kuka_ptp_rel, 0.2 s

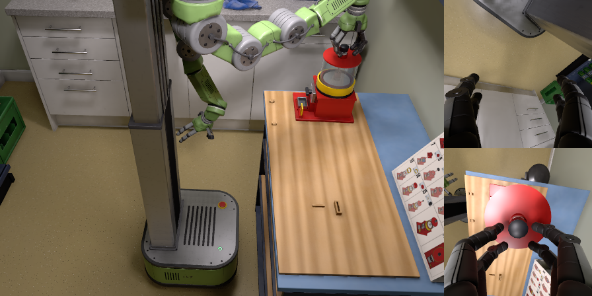R joints -35 51 31 29 57 -143 81, 576 154 1147, 1 3 -100, 98 18 2, 46, tips 19 -31 147, 18 31 146, -18 26 146, -18 -26 146. L joints -3 -43 45 23 147 63 -151, -1 257 611, -44 24 -87, -80 -55 25, 126, tips 18 74 147, 18 -74 147, -18 -74 147, -18 74 147. Torso joints 824. Base. Camera 176 -1183 1939, -2 71 -70, 100 4 1

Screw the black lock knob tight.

R: PTP_REL {A1 0.46, A2 4.91, A3 -7.60, A4 1.89, A5 0.45, A6 0.60, A7 -24.50}
R: GRIP(45.8)
L: PTP_REL {A1 -0.12, A2 0.05, A3 -0.07, A4 0.00, A5 0.06, A6 0.01, A7 0.07}
